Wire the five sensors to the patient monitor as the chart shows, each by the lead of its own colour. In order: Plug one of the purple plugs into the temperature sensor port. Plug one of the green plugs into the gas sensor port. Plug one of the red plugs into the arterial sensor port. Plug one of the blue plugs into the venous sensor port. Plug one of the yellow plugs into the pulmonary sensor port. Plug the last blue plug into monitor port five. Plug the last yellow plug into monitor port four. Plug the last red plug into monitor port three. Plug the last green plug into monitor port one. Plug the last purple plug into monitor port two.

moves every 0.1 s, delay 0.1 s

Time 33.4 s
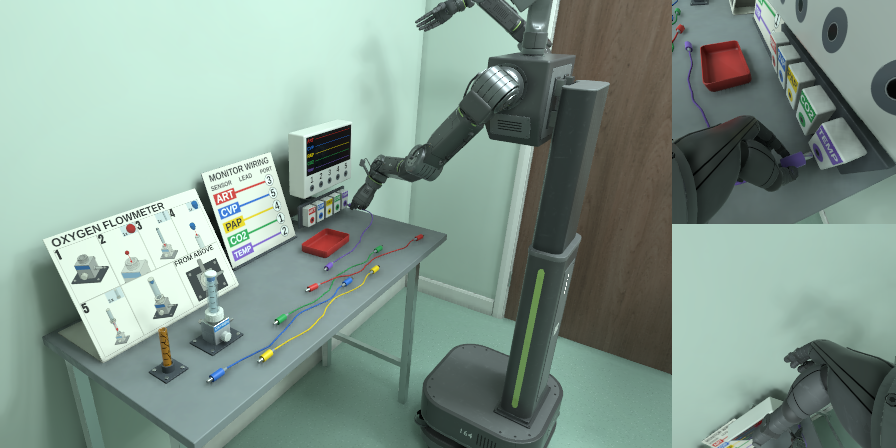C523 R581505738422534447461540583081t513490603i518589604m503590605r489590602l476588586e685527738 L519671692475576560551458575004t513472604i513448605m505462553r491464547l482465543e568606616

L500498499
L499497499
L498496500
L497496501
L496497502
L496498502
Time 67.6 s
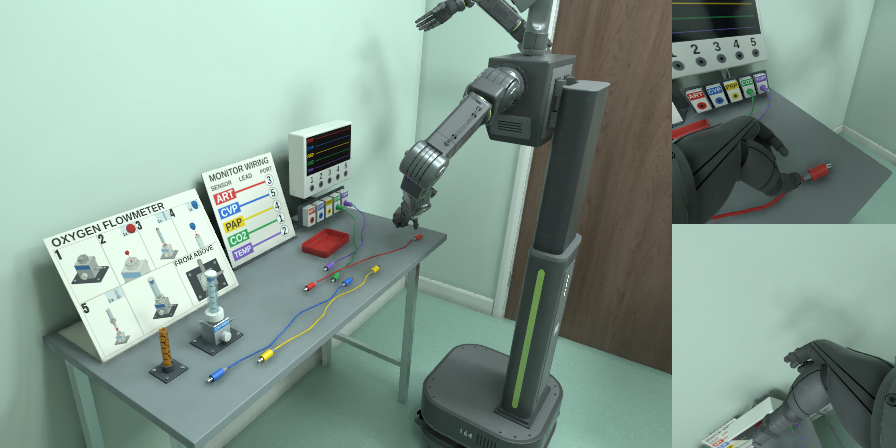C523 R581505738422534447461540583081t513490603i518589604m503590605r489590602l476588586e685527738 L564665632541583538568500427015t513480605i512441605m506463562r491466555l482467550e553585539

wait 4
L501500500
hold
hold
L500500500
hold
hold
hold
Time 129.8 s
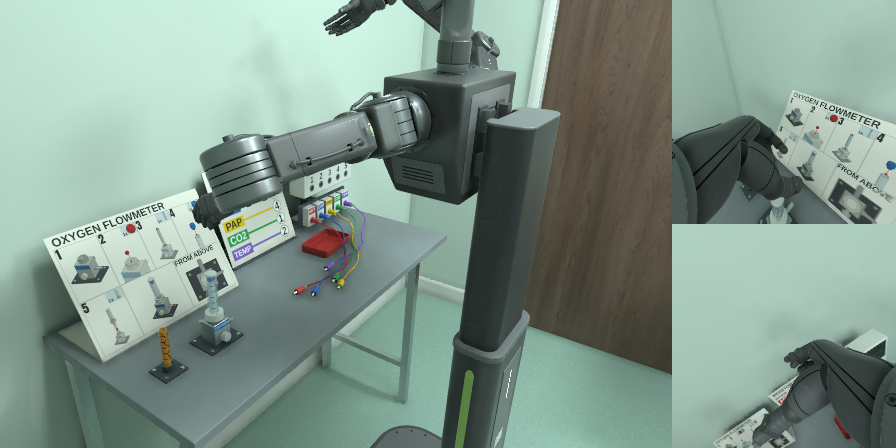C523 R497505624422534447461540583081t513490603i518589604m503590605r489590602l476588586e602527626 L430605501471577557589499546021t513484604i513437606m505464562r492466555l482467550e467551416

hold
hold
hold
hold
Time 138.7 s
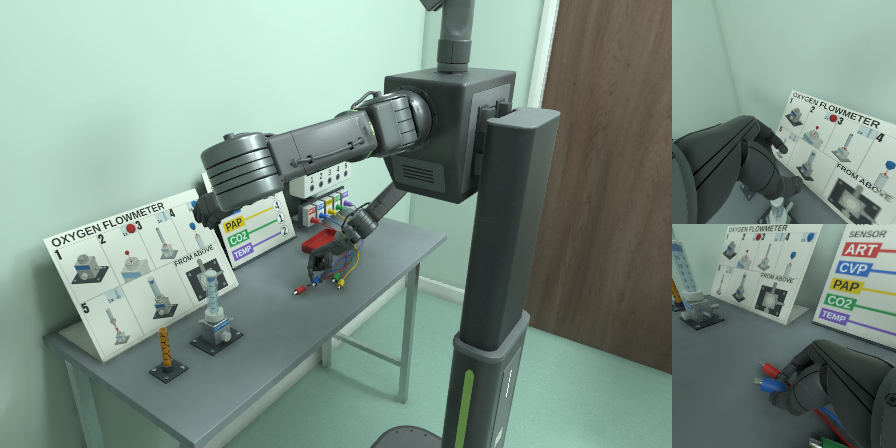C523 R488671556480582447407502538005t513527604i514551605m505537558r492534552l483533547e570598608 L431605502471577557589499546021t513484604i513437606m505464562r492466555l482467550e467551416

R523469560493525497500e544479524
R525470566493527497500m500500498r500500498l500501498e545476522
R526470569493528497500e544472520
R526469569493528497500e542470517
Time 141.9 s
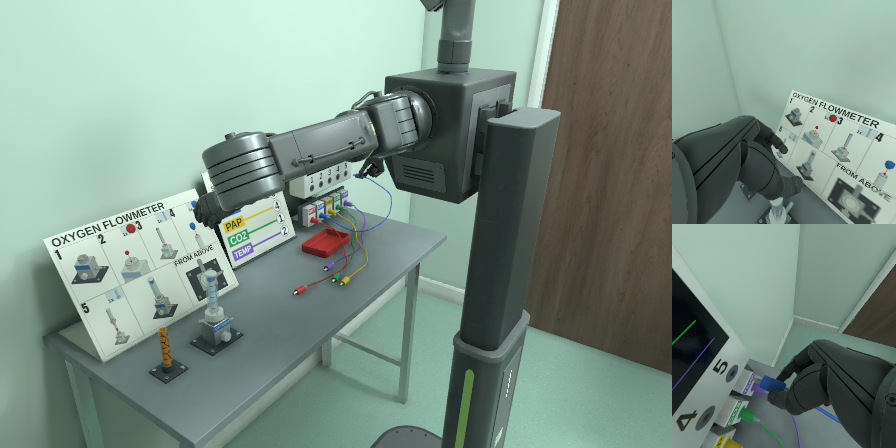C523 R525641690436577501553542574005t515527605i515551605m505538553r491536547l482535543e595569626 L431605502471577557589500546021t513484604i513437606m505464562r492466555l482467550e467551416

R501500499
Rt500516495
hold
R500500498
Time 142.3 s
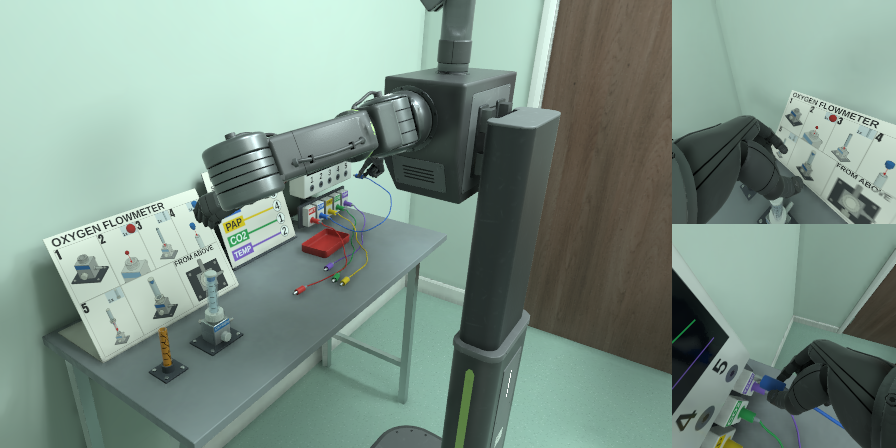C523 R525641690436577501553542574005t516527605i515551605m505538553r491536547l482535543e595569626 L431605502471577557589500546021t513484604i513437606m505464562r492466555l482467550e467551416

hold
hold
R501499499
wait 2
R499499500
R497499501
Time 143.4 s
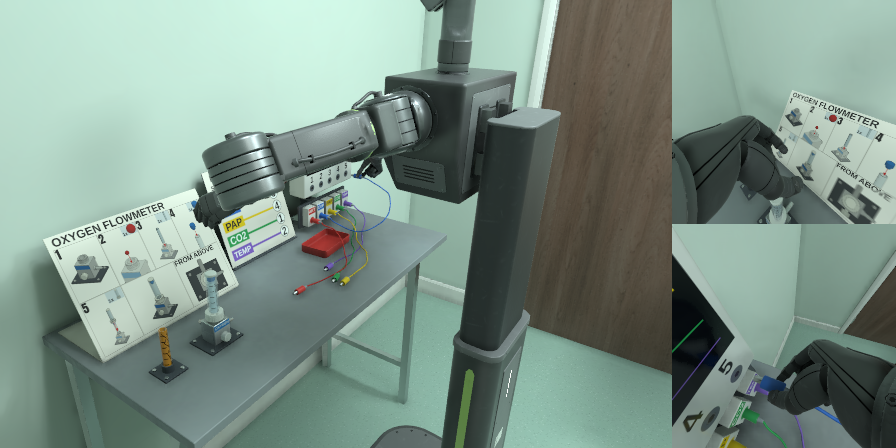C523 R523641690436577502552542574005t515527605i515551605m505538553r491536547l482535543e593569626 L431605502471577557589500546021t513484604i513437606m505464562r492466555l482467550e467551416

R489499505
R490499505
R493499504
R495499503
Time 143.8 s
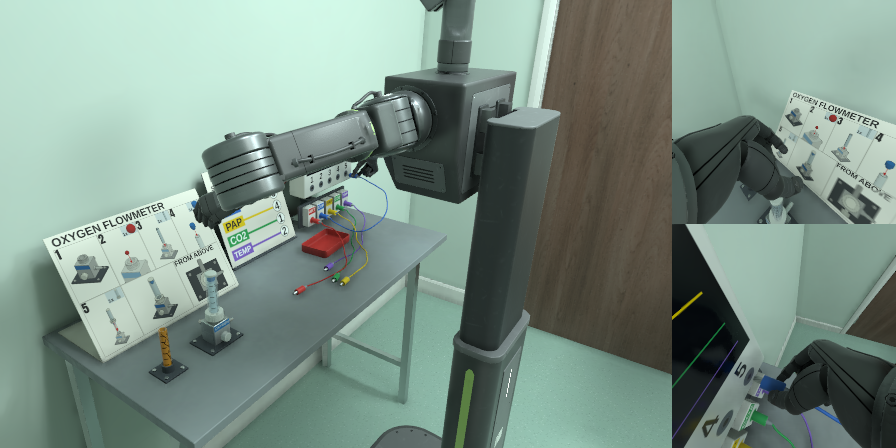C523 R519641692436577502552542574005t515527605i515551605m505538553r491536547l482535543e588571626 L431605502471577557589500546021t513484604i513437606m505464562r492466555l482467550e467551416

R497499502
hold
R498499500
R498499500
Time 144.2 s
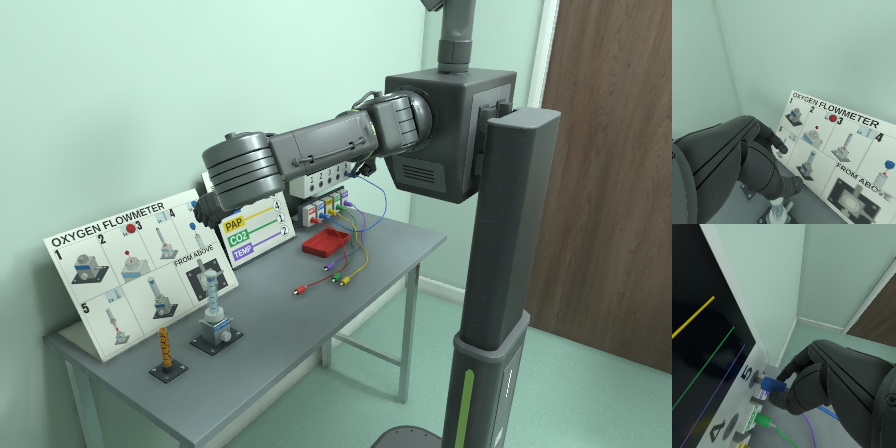C523 R518641693436577502552542574005t513527605i514551605m505538553r491536547l482535543e586571626 L431605502471577557589500546021t513484604i513437606m505464562r492466555l482467550e467551416

hold
hold
R500499499
R501500498
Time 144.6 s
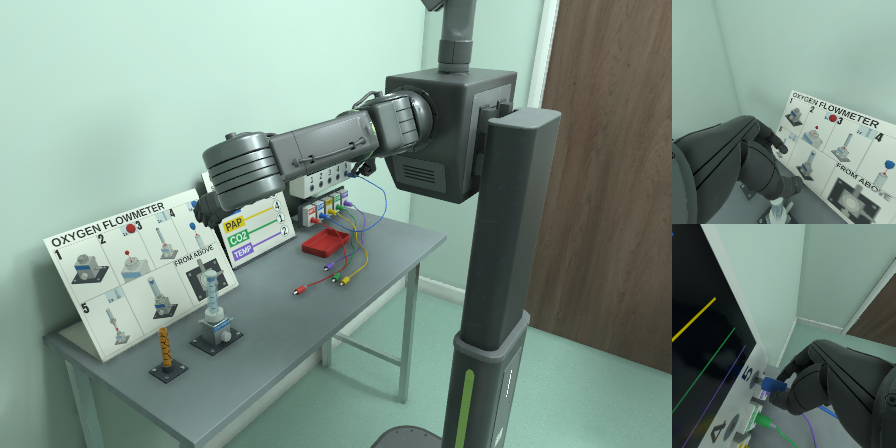C523 R518641693436577502552542574005t513527605i514551605m505538553r491536547l482535543e585571626 L431605502471577557589500546021t513484604i513437606m505464562r492466555l482467550e467551416

R503500496
R505500495
R506499495
R507499496
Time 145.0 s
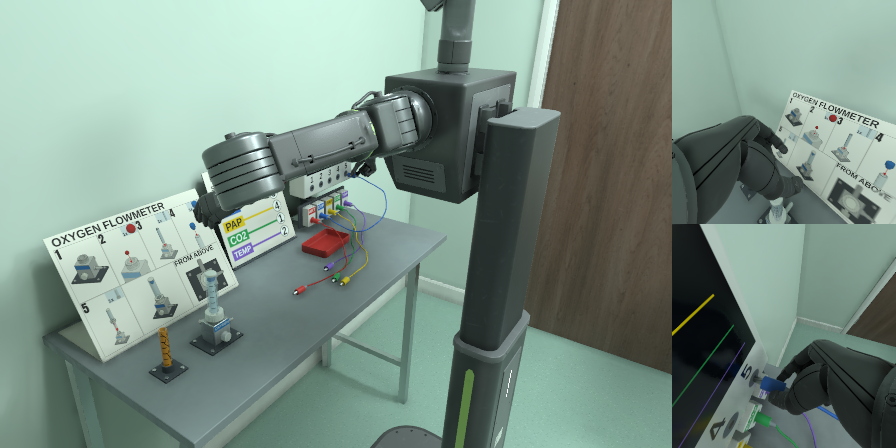C523 R518641693436577502552542574005t514527605i514551605m505538553r491536547l482535543e587571626 L431605502471577557589500546021t513484604i513437606m505464562r492466555l482467550e467551416

hold
R503499498
hold
hold
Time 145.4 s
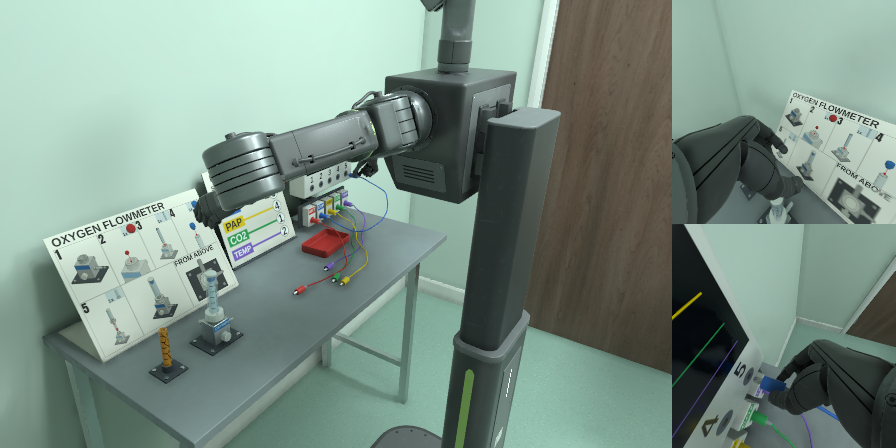C523 R520641692436577502552542574005t514527605i515551605m505538553r491536547l482535543e589571626 L431605502470577557589500546021t513484604i513437606m505464562r492466555l482467550e467551416

hold
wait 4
R500498499
hold
hold
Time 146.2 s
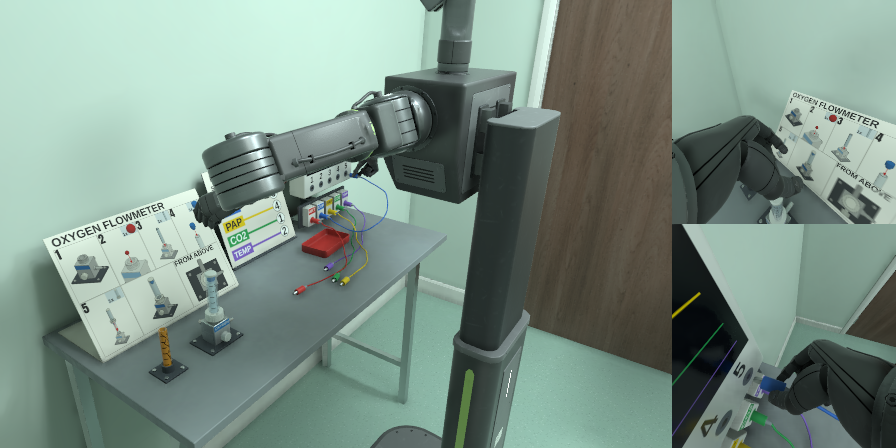C523 R520641692436577502552542574005t514527605i515551605m505538553r491536547l482535543e589571626 L431605502471577557589500546021t513484604i513437606m505464562r492466555l482467550e467551416

hold
hold
R500499500
R498498502
R496498503
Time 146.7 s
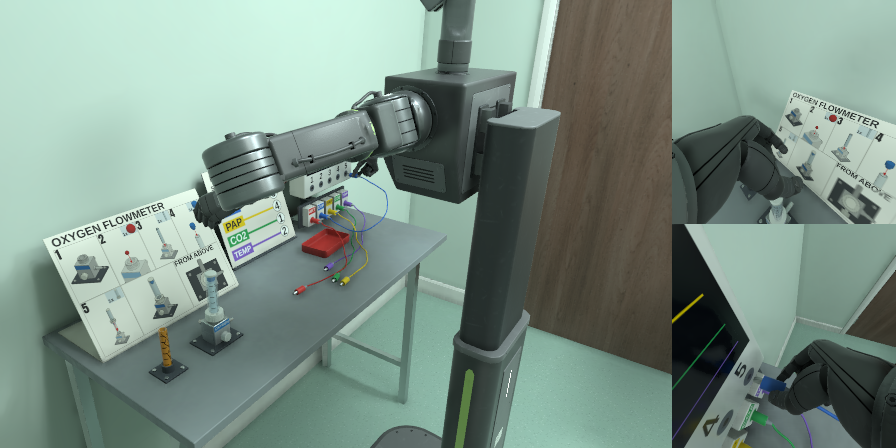C523 R520641692436577502552542574005t514527605i515551605m505538553r491536547l482535543e589570626 L431605502471577557589500546021t513484604i513437606m505464562r492466555l482467550e467551416

R495498503
R496499502
R497499502
R498499501
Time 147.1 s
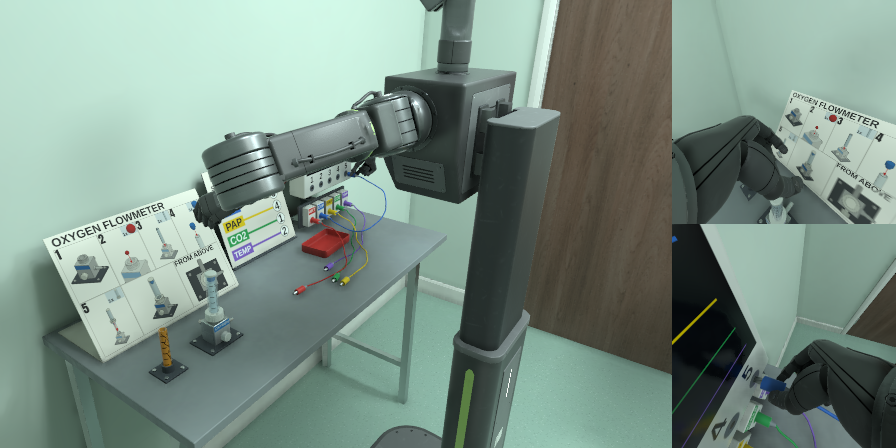C523 R518640693436577502552542574005t514527605i515551605m505538553r491536547l482535543e586571626 L431605502471577557589500546021t513484604i513437606m505464562r492466555l482467550e467551416

hold
hold
hold
hold
Rt504519493i502483493
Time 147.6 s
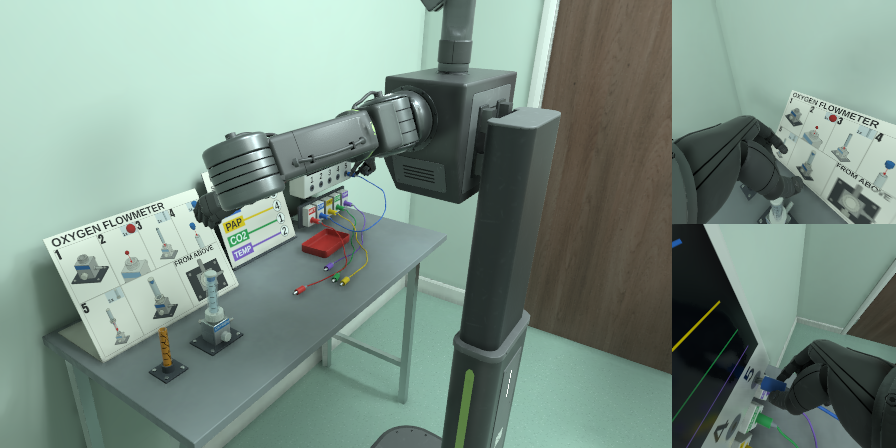C523 R518640694436577502552542574005t513527605i514551605m505538553r491536547l482535543e585571626 L431605502471577557589500546021t513484604i513437606m505464562r492466555l482467550e467551416

R499499499t504525489i503476489
R498498499t505526488i503475488
R497498500
R497499501
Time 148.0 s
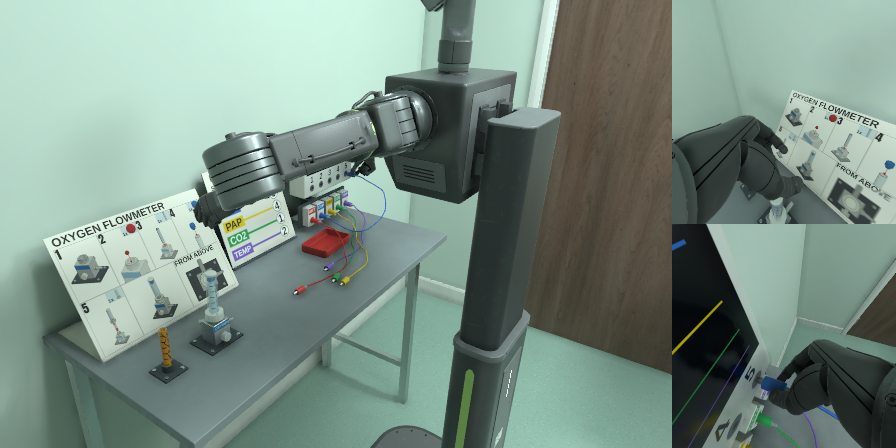C523 R517640693436577502552542574004t514528604i514551605m505538553r491536547l482535543e585571626 L431605502471577557589500546021t513484604i513437606m505464562r492466555l482467550e467551416

R496499501
R495499502
R495499502
R494500503500500501500
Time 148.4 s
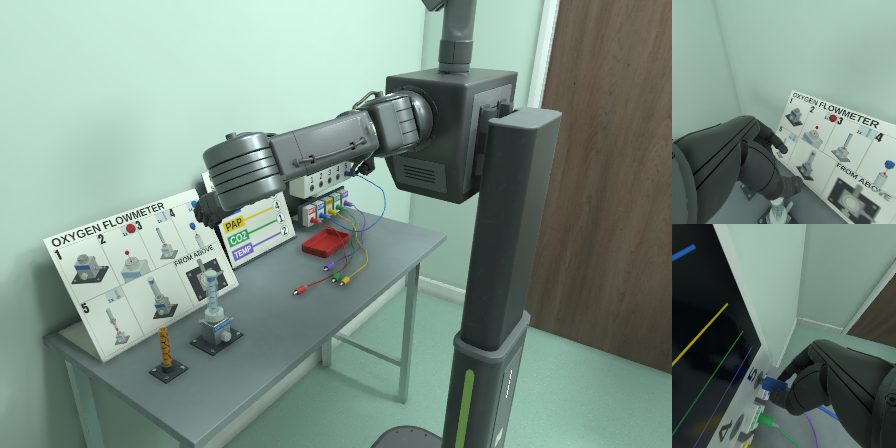C523 R517640694436577502552542574004t513528604i513551605m505538553r491536547l482535543e584571626 L431605502470577557589500546021t513484604i513437606m505464562r492466555l482467550e467551416

R494500502
R495500502
R495499501
hold
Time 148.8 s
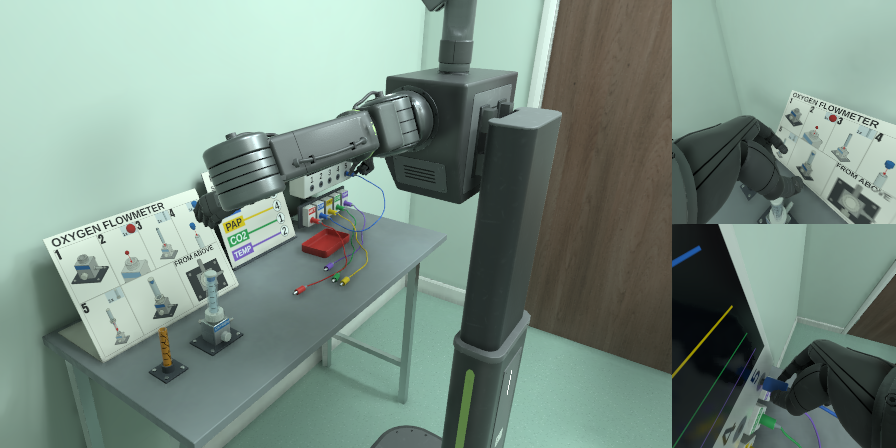C523 R516640695436577502552542574004t512528604i513551605m505538553r491536547l482535543e583572626 L431605502471577557589500546021t513484604i513437606m505464562r492466555l482467550e467551416

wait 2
R497500500t505519492i504480492
R498500499t502507498i501493498
Rt500499500i500501500
R499500499t500499500i500501500
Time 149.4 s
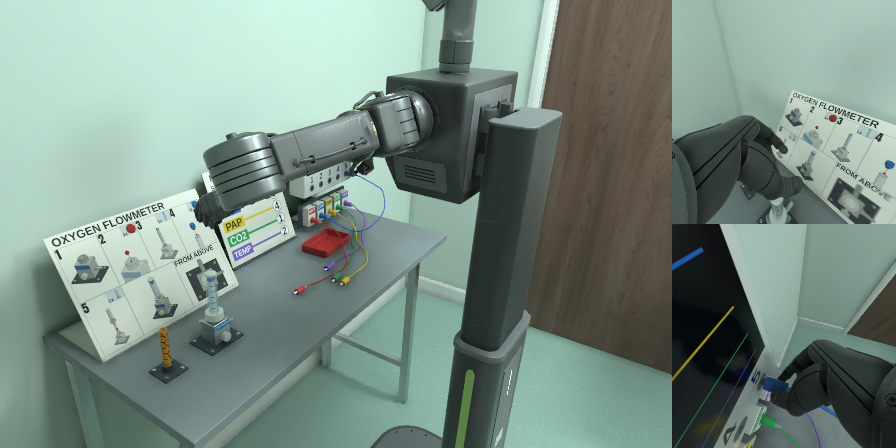C523 R516640694436577502552542574005t512528604i513553606m505538553r491536547l482535543e582572626 L431605502470577557589500546021t513484604i513437606m505464562r492466555l482467550e467551416

Rt501498500i500501500
R502499498t501498500i500501500
R505499496t501495500i500503499m500500501r500499501l500500501
R507500494499499499500m500501503r500498503l500499503
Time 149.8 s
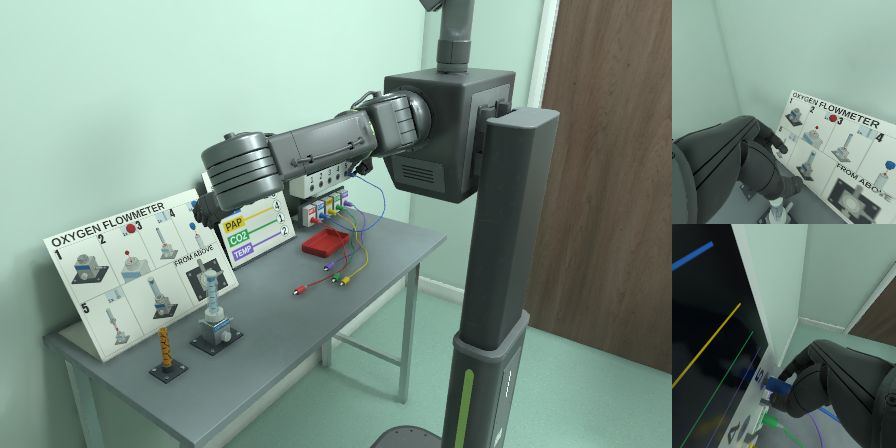C523 R515640694436576502552542574009t512525604i513555606m505538553r491536547l482535543e583572626 L431605502471577557589500546021t513484604i513437606m505464562r492466555l482467550e467551416

R510502492499499498500i500502500m500500504r500499505
R511503491498499497500m500499504r500499504l501498503e508495502
R512504490498499497500l501499503
R512504490497498497500m500498504r500500502l501499502
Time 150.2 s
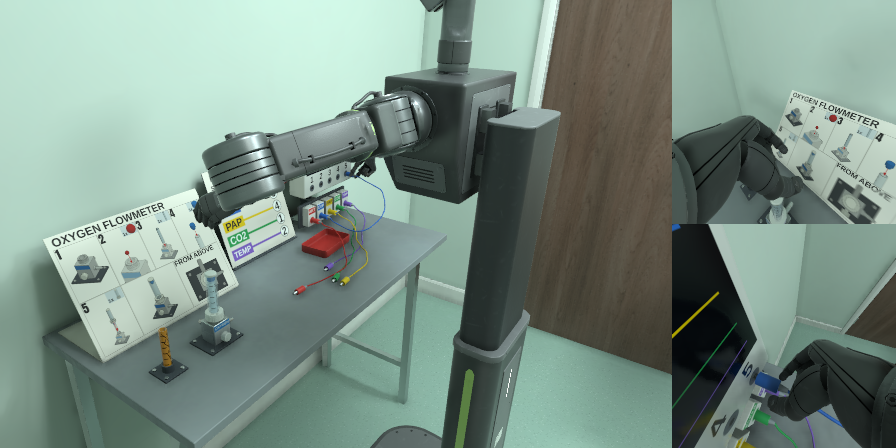C523 R518641692437578500552542574014t513522604i513558605m505537557r491534552l482533547e586571626 L431605502471577557589500546021t513484604i513437606m505464562r492466555l482467550e467551416

R511503492498499497500
R508502494m500499503r500500502l500500501
Rm500500502l500500501
Rm500501501r500500502
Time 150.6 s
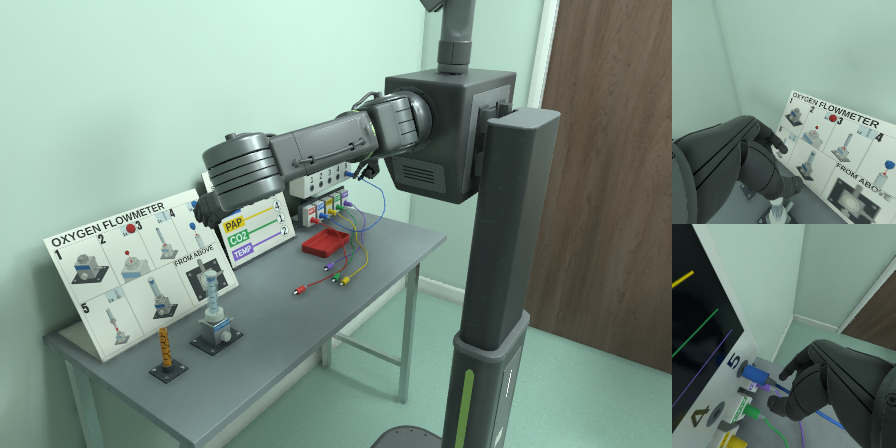C523 R521642690440580498553542574013t513522604i513558606m505535561r491534554l482532549e589570627 L431605502471577557589500546021t513484604i513437606m505464562r492466555l482467550e467551416

Rm500501501l500500501
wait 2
R501499499500499500500t500503501i500494500
hold
Rt500504500i500494500
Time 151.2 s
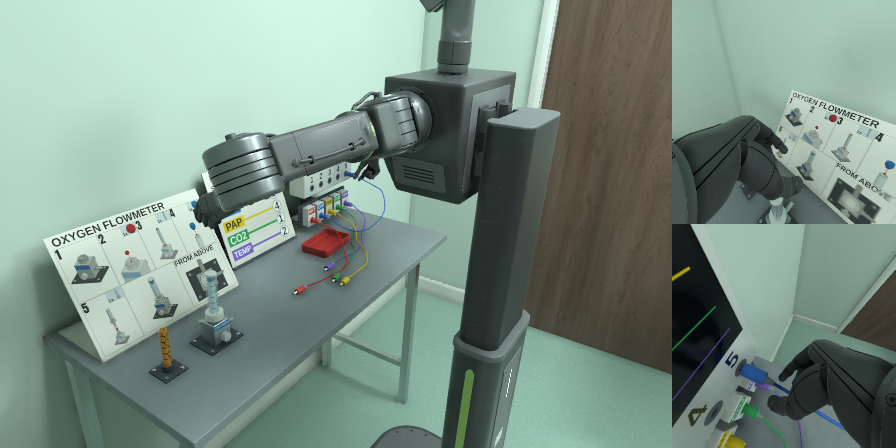C523 R521642689440580498552542574011t513523605i513555606m506536562r491534556l482532550e589570627 L431605502471577557589500546021t513484604i513437606m505464562r492466555l482467550e467551416

Rt500505500i501494500
Rt500505500i501494500
Rt500505500i501494500
Rt500505500i501494500
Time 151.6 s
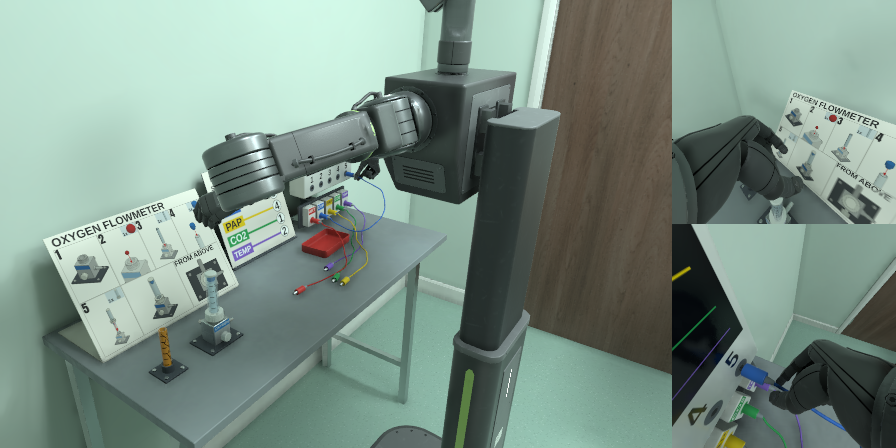C523 R521642689440580497552542574001t513528605i514548606m506536562r491534556l482532550e589570627 L431605502471577557589500546021t513484604i513437606m505464562r492466555l482467550e467551416

Rt500505500i501495499
Rt500505500
Rt500506500i500496499
R500499499t500507500
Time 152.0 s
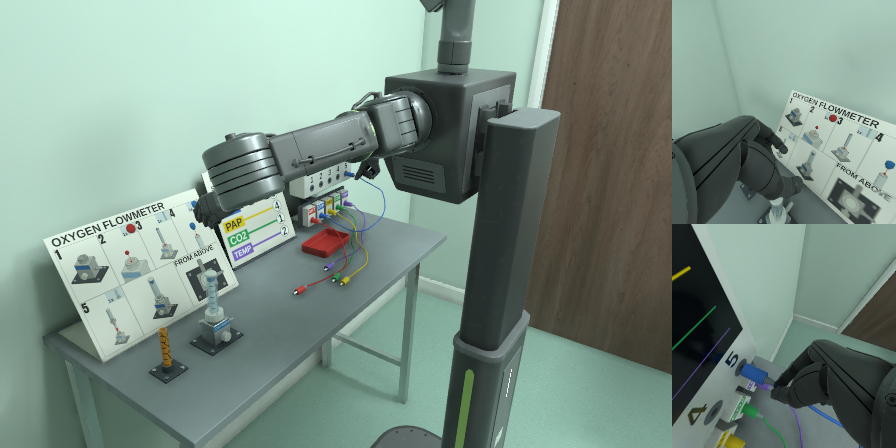C523 R522642689440580497552542574000t513532605i515542605m506536562r491534556l482532550e589570627 L431605502471577557589500546021t513484604i513437606m505464562r492466555l482467550e467551416

Rt500508499
Rt501510496i502491497m500500499r500500499
R499499500t502520492i503481491m500500497r500500497l501501498
Rt503526488i505475486
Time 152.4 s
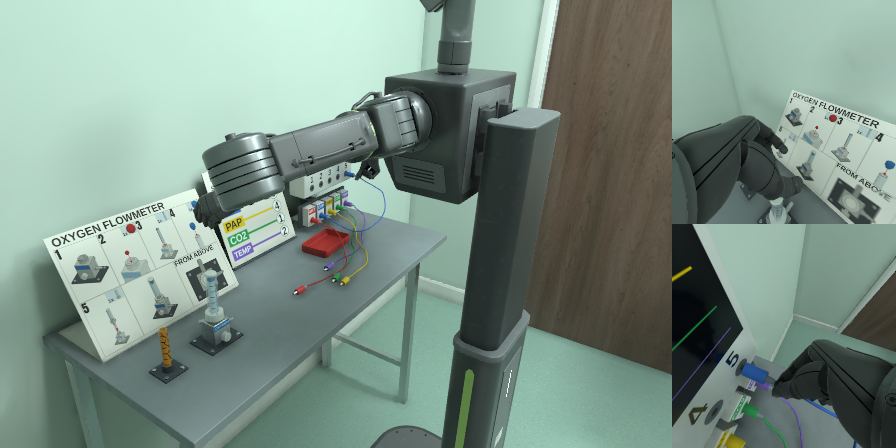C523 R521642689440580497552542574000t512535606i514543605m506537562r491534555l482532550e589570627 L431605502471577557589500546021t513484604i513437606m505464562r492466555l482467550e467551416

R498499500m500500497l501501498
R498499501m500500497r500500498l501500498
R496499502t505519493i503483492r500500498
R494499503t505521492i503482491m500500497r500500498l500500498
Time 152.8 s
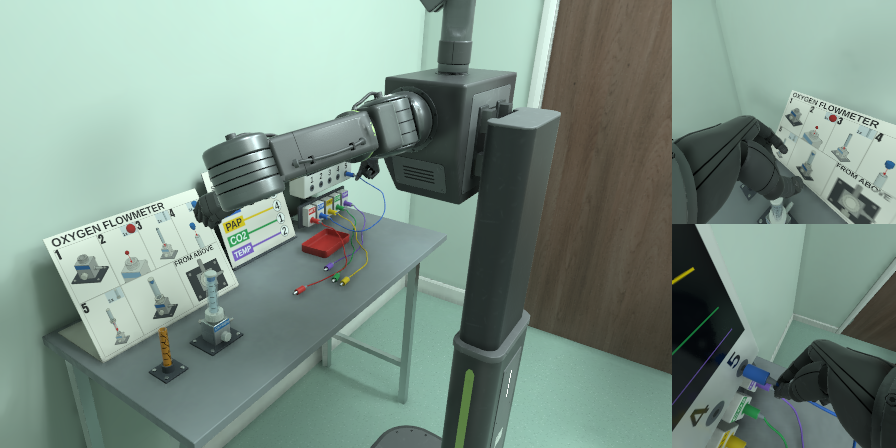C523 R521642690440580497552542574000t509536605i515540605m506537558r491534552l482533547e588570627 L431605502471577557589500546021t513484604i513437606m505464562r492466555l482467550e467551416

R492499504t506523490i504479489r500500498l500500498
R490500505t507525489i505477487m500500498r500500498
R489500505500500500500m500500498r500501498l500501498
R487499506m500500498r500501498
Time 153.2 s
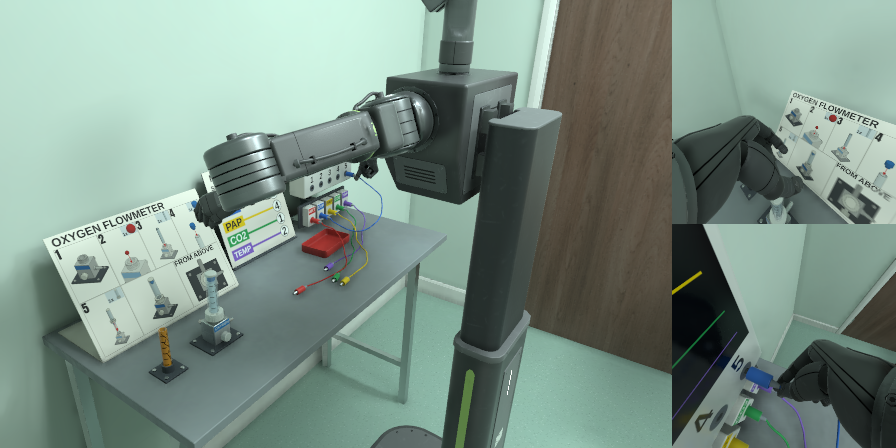C523 R520643691440580497553542574000t506539604i515540604m505537556r492534550l482533545e586571626 L431604502470577557589500546021t513484604i513437606m505464562r492466555l482467550e467551416

R487498506m500500498
R486498506m500500498r500501499l500501499
R485497506r500501499
R485497506t510518492
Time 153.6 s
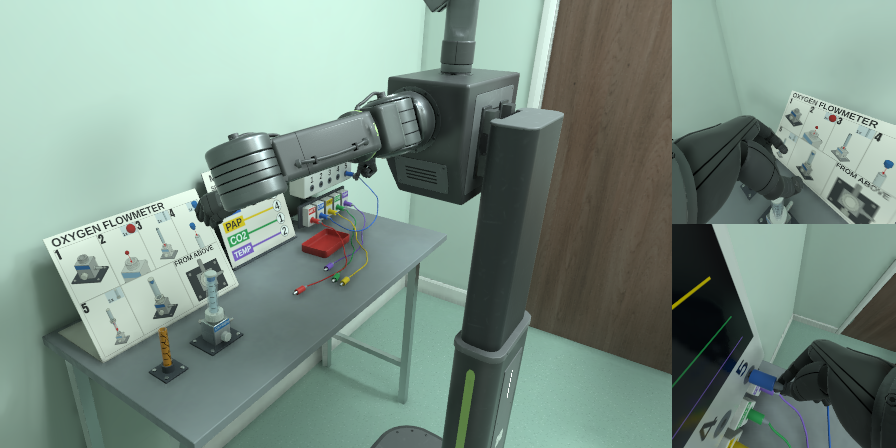C523 R519643692440580497553542574000t505542602i515538604m505539554r492535548l482535543e582572626 L432604502470577557589500546021t513484604i513437606m505464562r492466555l482467550e467551416

R485497505r500501499
R484497505
hold
hold
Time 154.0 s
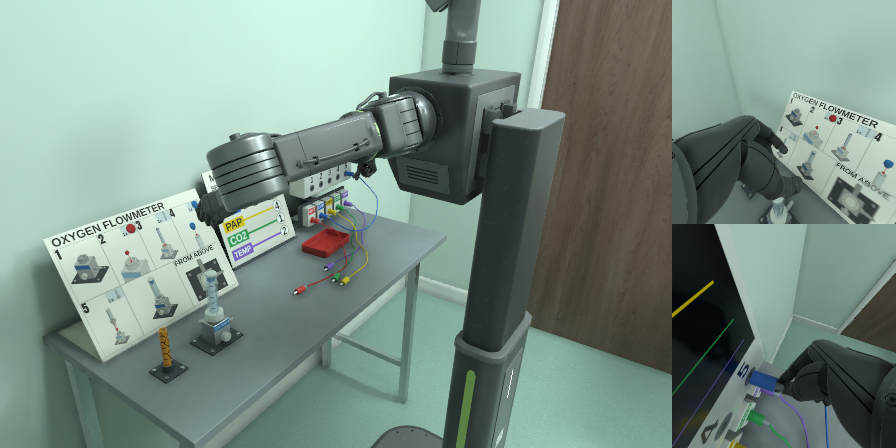C523 R519643693441580497553542574000t504544601i515538604m505539554r492536547l482535543e580572626 L432604501470577557589500546021t513484604i513437606m505464562r492466555l482467550e467551416

hold
R485497504
R485497503
R486498502
R486499501
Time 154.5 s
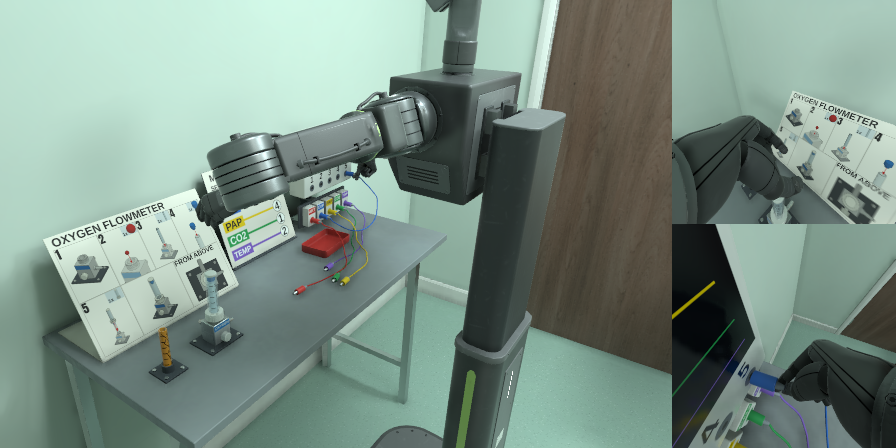C523 R519642693441580497553542574000t503544601i515539604m505539554r492536547l482535543e580572626 L432604501470577557589500546021t513484604i513437606m505464562r492466555l482467550e467551416

R486500501
R487500501
R489500501
R489500501
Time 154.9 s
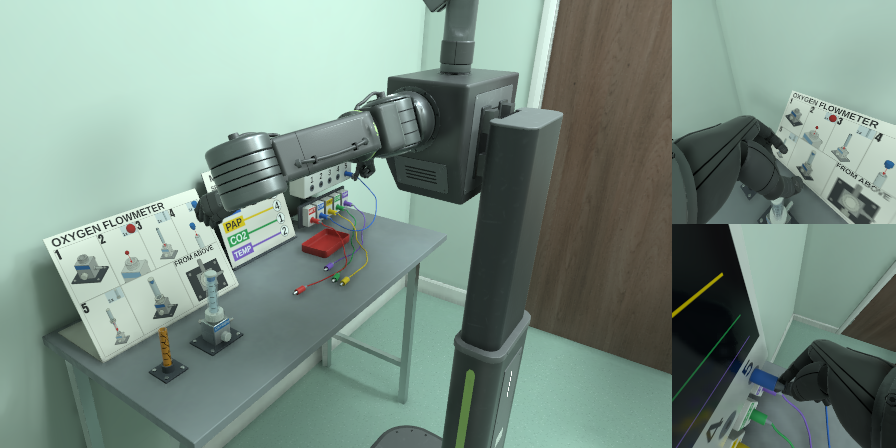C523 R518643693441580497553542574000t504544601i515538604m505539554r492536547l482535543e580572626 L432604502470577557589500546021t513484604i513437606m505464562r492466555l482467550e467551416

hold
R488500502i504480489
R489499501
R489498501
R489496501
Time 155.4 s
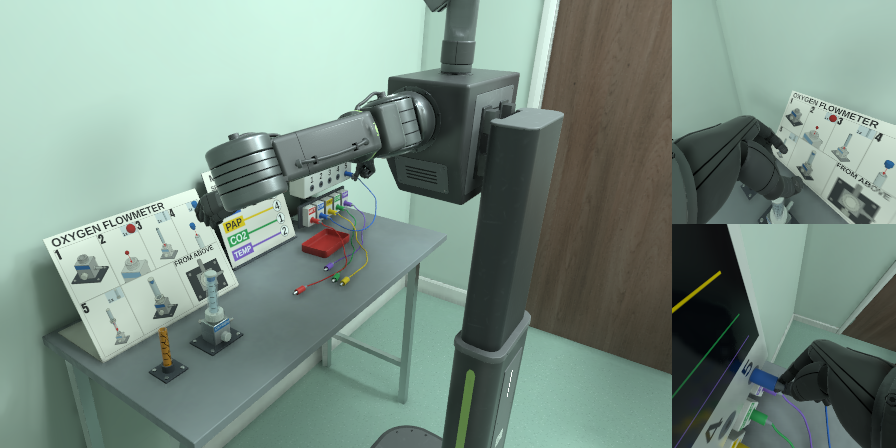C523 R518643693440580498553542574000t504544601i515538604m505539554r492536547l482535543e580572626 L432604502470577557589500546021t513484604i513437606m505464562r492466555l482467550e467551416

R490494501
R490493500
R490491500
hold
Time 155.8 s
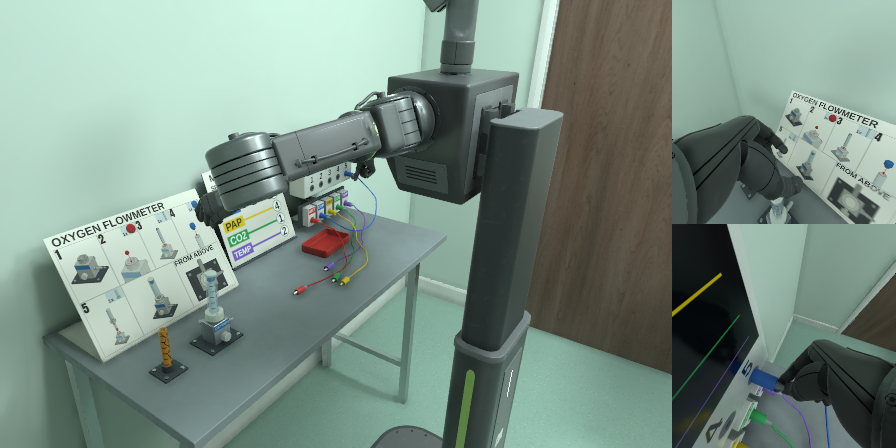C523 R518643693440580497553542574000t504544601i515538604m505539554r492536547l482535543e580572626 L432604502470577557589500546021t513484604i513437606m505464562r492466555l482467550e467551416

R490491500
R490493500
R490494500
R489496501
R489497501
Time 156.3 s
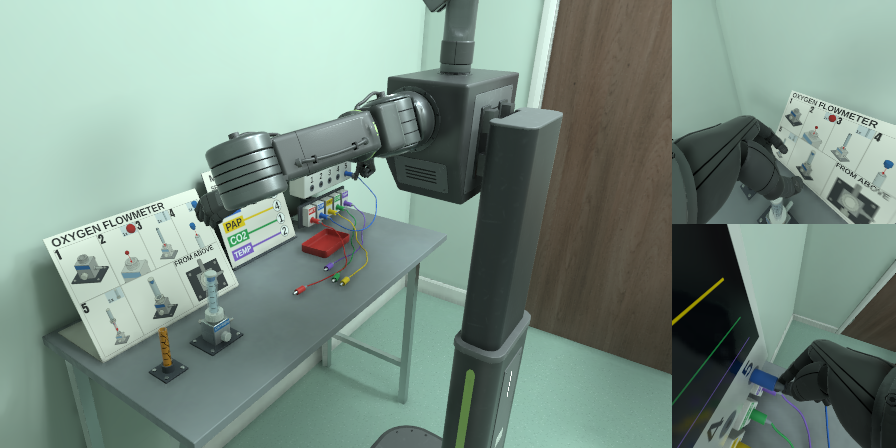C523 R518643693441580497553542574000t504544601i515539604m505539554r492536547l482535543e581572626 L432604502470577557589500546021t513484604i513437606m505464562r492466555l482467550e467551416

R488497502
R487498503
hold
R486497503
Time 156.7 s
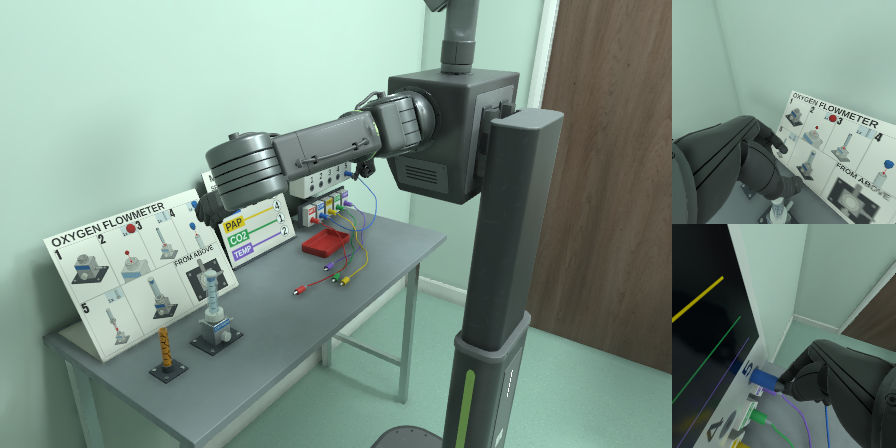C523 R518643693441580497553542574000t504544601i515539604m505539554r492536547l482535543e580572626 L432604502470577557589500546021t513484604i513437606m505464562r492466555l482467550e467551416

hold
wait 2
R488497502m500499500
R489497502t510507498i502488494r500499501l500500501
R491497502t509490502i500505500m500498504r500499503l501498504
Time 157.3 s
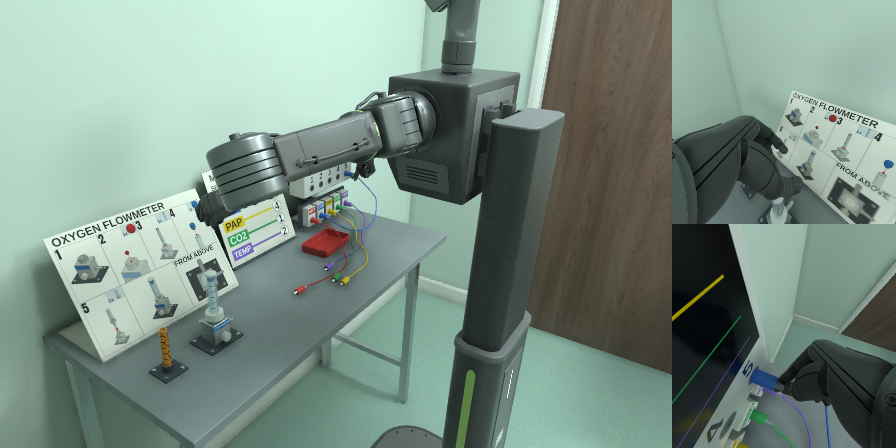C523 R518643693441580497553542574000t503544601i515539604m505539554r492536547l482535543e579572626 L432604502470577557589500546021t513484604i513437606m505464562r492466555l482467550e467551416

R493498501t508478503i498518501m500497507r500497506
R496498500t509475504i497520501m500497506r500499507l500499505
R499499498t512474504i498517500m500499504
R505499496t510485501i499506500m500500502l500500503
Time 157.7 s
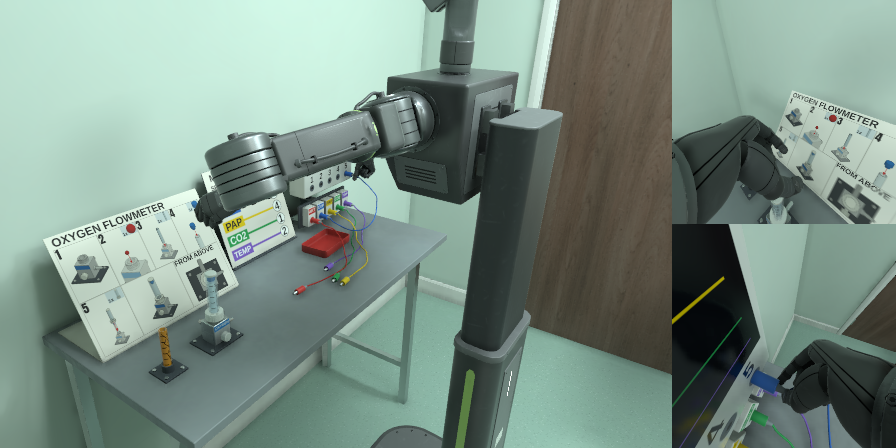C523 R516643693440580497552542574002t505530603i513553605m505537560r492533553l482533547e580572626 L431604502470577557589500546021t513484604i513437606m505464562r492466555l482467550e467551416

R512496495500499500500t503497500r500500501
R517491495501497501500t499503500i500498500m500500501
R519487495502494501500i500498500
R518481492503491501500
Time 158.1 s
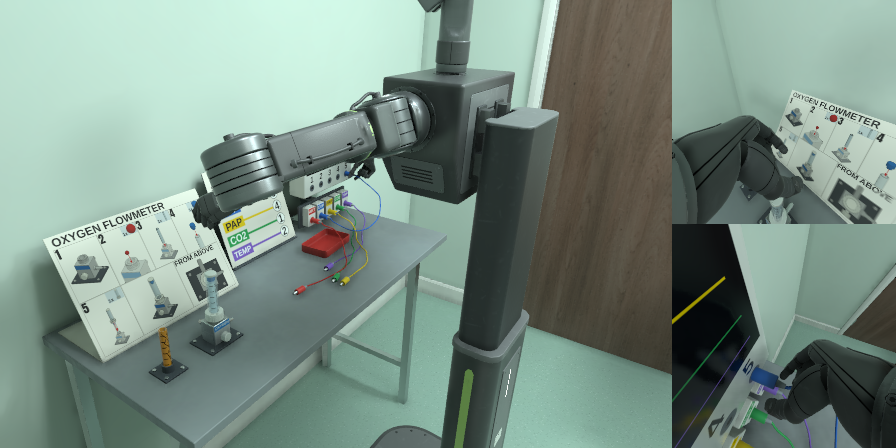C523 R518642692440580497551542575017t514518604i513559605m505536562r492534555l482533550e585571626 L431605502471577557589500547021t513484604i513437606m505464562r492466555l482467550e467551416

R515476486503487501500
R511473474504482502500
R508475461505478503500e544478498
R503484446507475504500
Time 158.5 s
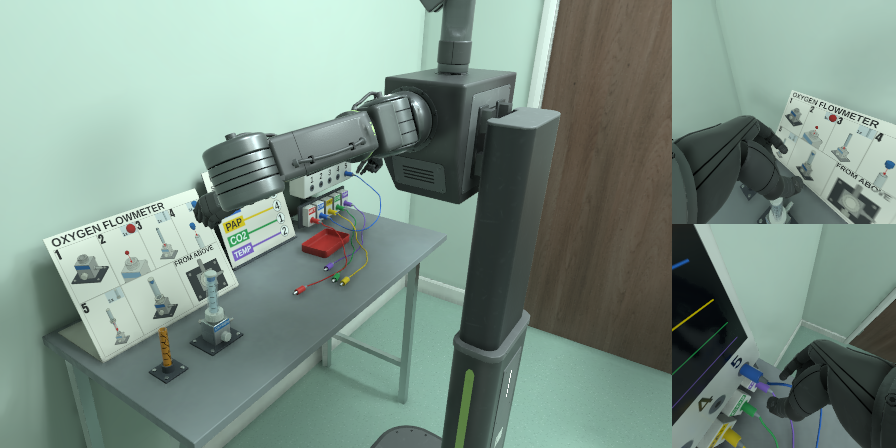C523 R524635688440579492541539582015t512520604i513558605m505536562r492534555l482533550e597567627 L431605502471577557589500546021t513484604i513437606m505464562r492466555l482467550e467551416

R499495434507473504500
R495508426507472504500
R493517423507471504500
R492524423507471504500
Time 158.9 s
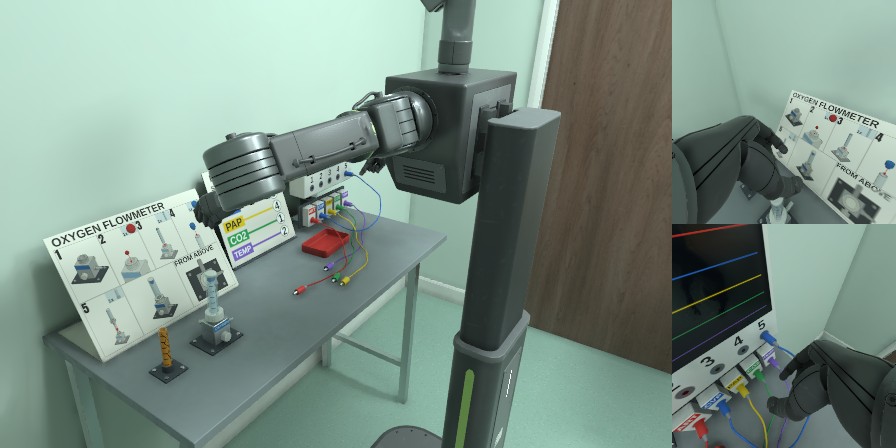C523 R524632669441578481513532594015t512520604i513558605m505536562r492534555l482533550e610561625 L431605502471577557589500546021t513484604i513437606m505464562r492466555l482467550e467551416

R492527422507471504500
R492528422506471504500
R492528421506471504500
R492528422507471504500
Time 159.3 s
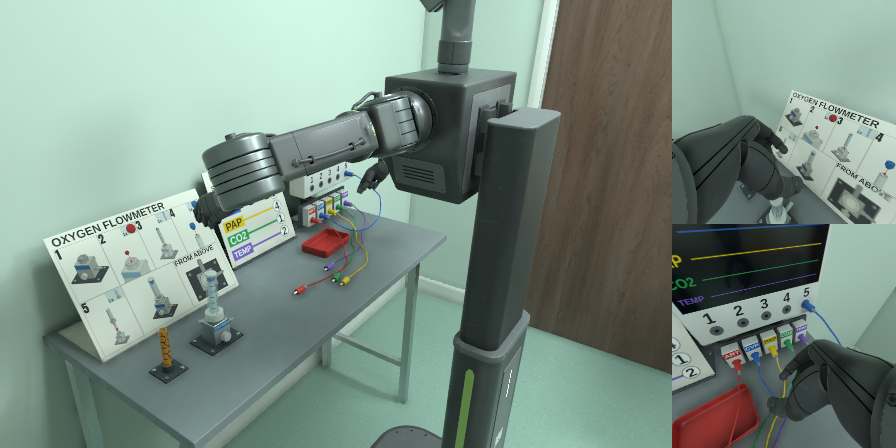C523 R521641643446578470481524595015t512520604i513558605m505536562r492534555l482533550e614564623 L431605502471577557589500546021t513484604i513437606m505464562r492466555l482467550e467551416

R492527423507471504500e494523495
R491527423507471505500e491526494
R492527423507472504500
R492527423507472504500
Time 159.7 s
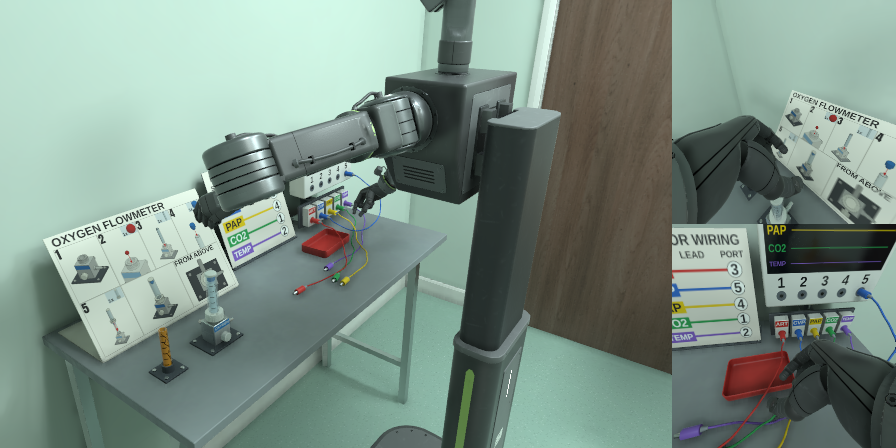C523 R518650617454579460450515585015t512520604i513558605m505536562r492534555l482533550e613572621 L431605502471577557589500546021t513484604i513437606m505464562r492466555l482467550e467551416

R493527424507472504500
R493525428507474504500
R494523435506476504500
R495517449505481503500e482521492
